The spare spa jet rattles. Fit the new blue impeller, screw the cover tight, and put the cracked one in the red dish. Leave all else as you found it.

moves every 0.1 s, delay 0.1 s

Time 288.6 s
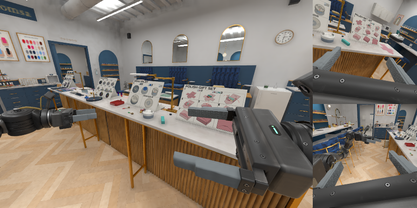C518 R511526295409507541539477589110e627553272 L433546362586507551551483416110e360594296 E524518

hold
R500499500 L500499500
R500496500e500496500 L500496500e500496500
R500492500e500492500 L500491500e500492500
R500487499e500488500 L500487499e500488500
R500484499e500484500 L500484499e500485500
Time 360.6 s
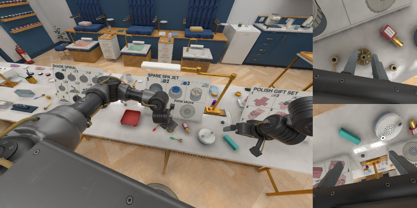C548 R600627317506591542403495524110e646546258 L523656345532589532571500430032e445582348 E520548

L500513500
L500511500
L500507499
L500503499
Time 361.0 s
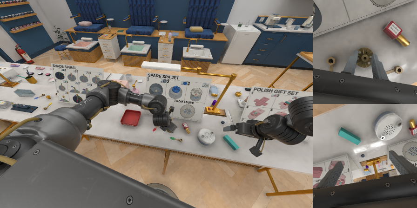C548 R600627317506591542403495524110e646546258 L523662345532589532571500430032e444586346 E520548

hold
L499500500500500500468
hold
hold
hold
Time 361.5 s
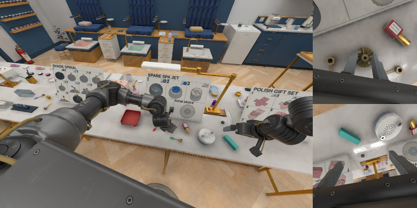C548 R600627317506591542403495524110e646546258 L523662345532589532571500430032e444587346 E520548

hold
hold
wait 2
L500489500
L500478500
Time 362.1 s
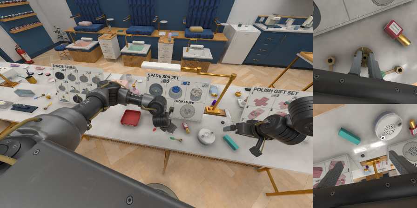C548 R600627317506591542403495524110e646546258 L523662345532589532571500430016e444587346 E520548

L499469501500499500500e508473508
L494466502500498501500e508460511
L479472506500494501500e497454512
L463481510500490500500e481461509
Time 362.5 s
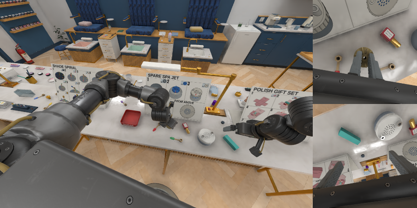C548 R600627317506591542403495524110e646546258 L521649346531589533573500432016e446577349 E520548

L451488513500487500500e471468506
L446494514500486500500e465477503
L446497515500486501500
L446499516500486501500
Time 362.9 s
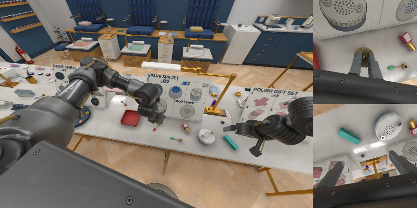C548 R600627317506591542403495524110e646546258 L501645351525589539584500446016e435563352 E520548

L447500515500485501500
L447502514500485500500
L447503515500486500500
L447504514500486500500
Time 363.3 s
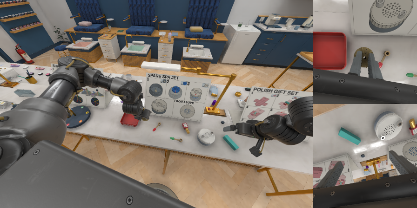C548 R600627317506591542403495524110e646546258 L478645357516589543594500465016e417561349 E520548

L448504514500486501500e459497486
L453504513500487501500e463498485
L464503510500490500500e470498486
L476502506500494500500
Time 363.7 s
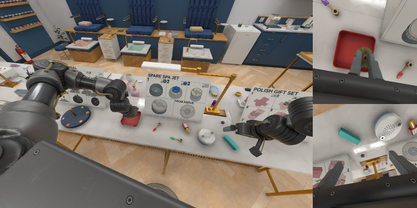C548 R600627317506591542403495524110e646546258 L458647363507589545599500484016e399561343 E520548

L488500503500497500500
hold
L500500500
hold
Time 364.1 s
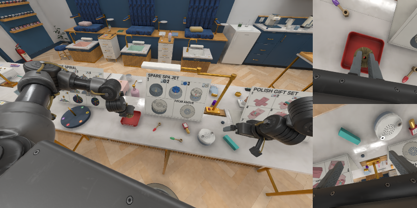C548 R600627317506591542403495524110e646546258 L454647364506589545599500487016e393561340 E520548

L500500500
L500505502
L500516505
L500523506501499500500
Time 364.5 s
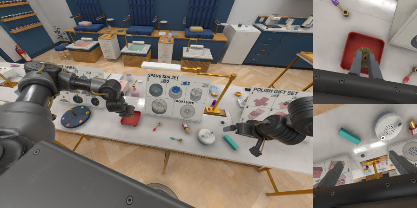C548 R600627317506591542403495524110e646546258 L454649365505589545599500487016e393561340 E520548

L500524504
L500522502
L500519500
L500513499500501500516
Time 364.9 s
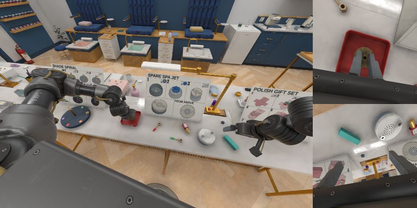C548 R600627317506591542403495524110e646546258 L454659366505589546599501488016e394568339 E520548

hold
hold
hold
hold
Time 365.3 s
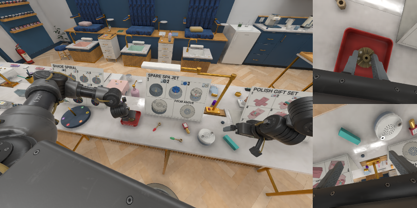C548 R600627317506591542403495524110e646546258 L454661366505589546599501487032e394570339 E520548

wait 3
L500491500
L500480500500500500506
L500471498
L499467493500500500536e500477504
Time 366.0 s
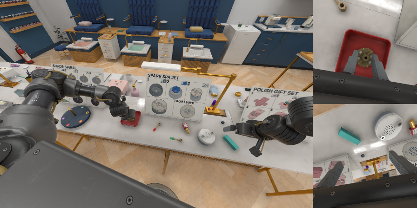C548 R600627317506591542403495524110e646546258 L454658366505589546599501487032e393568339 E520548

L498466483
L497467474500500500540e506473505
L497469469499500500532e512465509
L496473470499499500531e518462511
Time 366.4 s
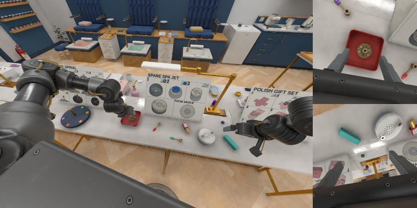C548 R600627317506591542403495524110e646546258 L453644360506589546599500487079e393558340 E520548

L496479476e521465510
L498485483500500501500e518474507
L498493491e511486504
Le506493502
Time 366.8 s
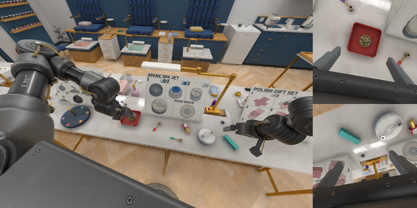C548 R600627317506591542403495524110e646546258 L452634350506589546599500488110e400544344 E520548

hold
hold
hold
hold
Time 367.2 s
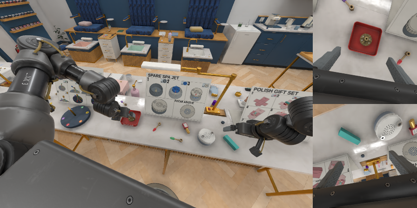C548 R600627317506591542403495524110e646546258 L451634349505589546599500488110e402543344 E520548

hold
L501500499
hold
hold
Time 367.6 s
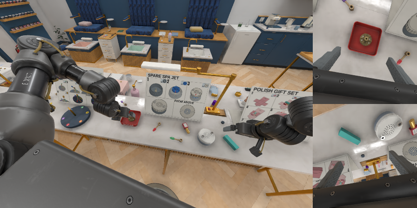C548 R600627317506591542403495524110e646546258 L451634349505589546599500488110e402543344 E520548

L501500500
hold
L500500500
hold
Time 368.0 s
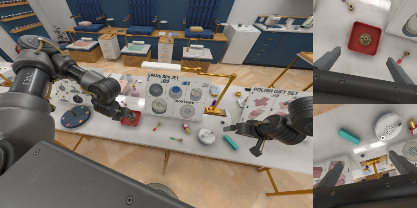C548 R600627317506591542403495524110e646546258 L452634349505589546599500488110e402543345 E520548

hold
hold
hold
hold
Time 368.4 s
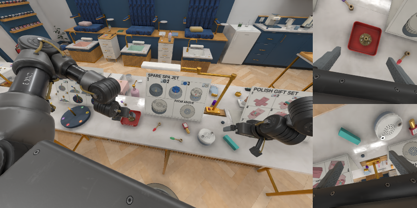C548 R600627317506591542403495524110e646546258 L452634349505589546599500488110e402543344 E520548

hold
hold
hold
hold
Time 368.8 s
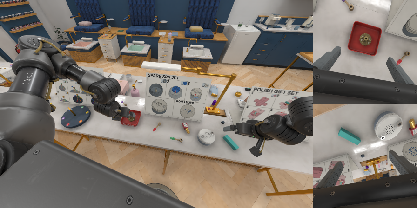C548 R600627317506591542403495524110e646546258 L452634349505589546599500488110e402543344 E520548

done
